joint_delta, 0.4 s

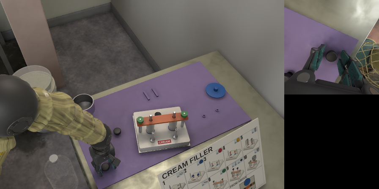R joints 149 11 3 127 -26 -24 123, 581 -250 33, 0 0 -100, -98 21 0, 48. Torso joints 521. Base. Camera 306 -736 1132, 45 45 -77, 71 -70 0

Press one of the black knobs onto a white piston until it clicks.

R499501499500500501499460 B500500500
